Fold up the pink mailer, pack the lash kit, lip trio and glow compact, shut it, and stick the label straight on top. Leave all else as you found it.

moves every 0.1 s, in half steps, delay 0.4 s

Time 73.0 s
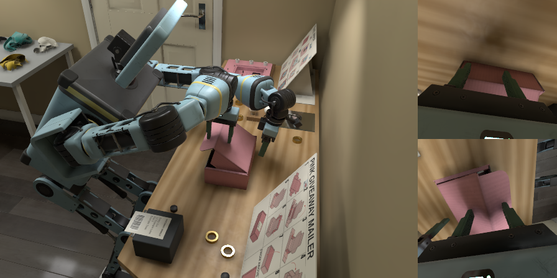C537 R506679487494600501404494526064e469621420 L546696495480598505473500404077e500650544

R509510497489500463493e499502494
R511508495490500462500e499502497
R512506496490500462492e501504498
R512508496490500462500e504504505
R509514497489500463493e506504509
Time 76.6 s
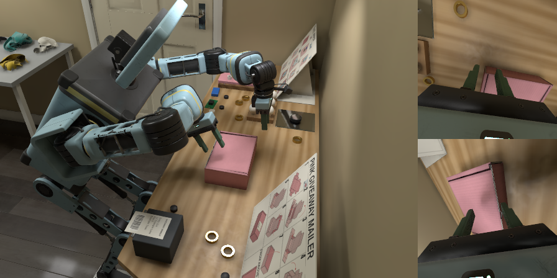C537 R502690487547587486416549523060e470623420 L551682513513599496473500404036e504646579

B441506442
B444505444
B450505450
B461504461
B474502474
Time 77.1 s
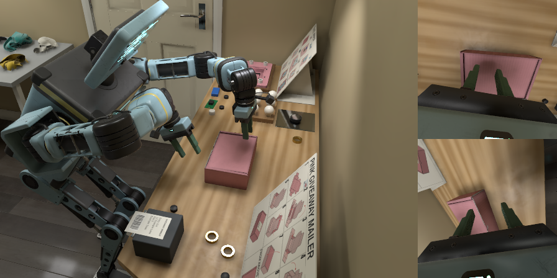C537 R477689478545587480420549534060e436623416 L529681496513599494460500409036e493646568

B489501488
hold
hold
hold
hold
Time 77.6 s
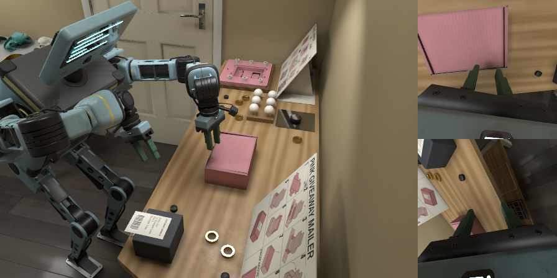C537 R446689471541587472427550547060e396623417 L500681481512599492445500417036e477646558

hold
hold
hold
hold
R491494457504488491500 L521502522498494496500
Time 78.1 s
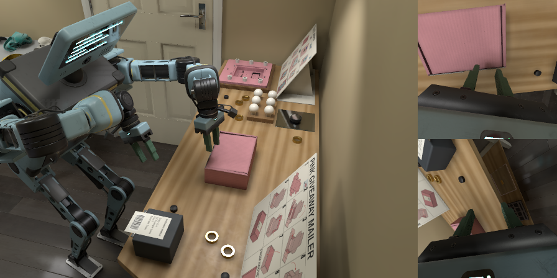C537 R447689471541587472427549548060e395623417 L500681480512599492445500417036e477646557

R483490413508476481496 L545506544497488493500
R475488392509470477500 L554508552497486491500
R474488397509470477495e353540393 L552506551497486491500
R476488401508470478500e340550408 L553506554496484492500
R476488398508470478495e328556429 L553506554497484493500
R475488395508470478500 L553508554498486492500
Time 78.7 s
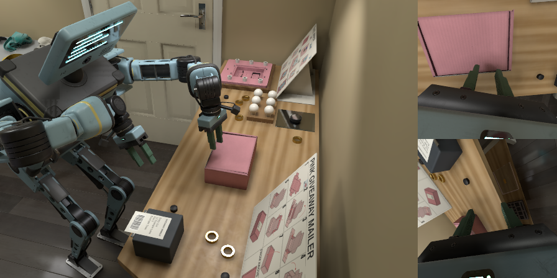C537 R445688462549585479427553543057e385625405 L505682485514599491448500414036e478646562

R475488400508472478496 L551506553497486491500
R476490408509474480500 L549506549496486492500
R479490415508474481500 L545506544497488493500
R488508426503478478493 L544506545497488493500
R502540441499484473500 L549506549496488492500
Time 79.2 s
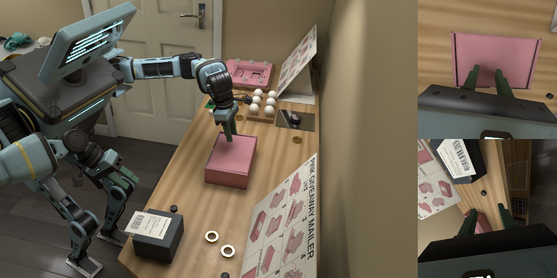C537 R438685434568573502429566526047e341639384 L520684499523597491461501408036e479648574

R509548462498490479500 L540504540497490493500
R505528482498496489500 L520502521
hold
L500500500
hold
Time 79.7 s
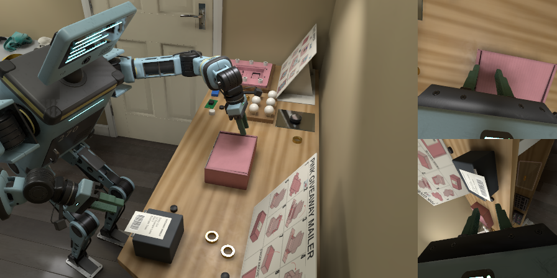C537 R434687413580556521440579516036e314652384 L533685511531595491472500404036e479650583

hold
R502500501
R503500502
hold
hold
hold
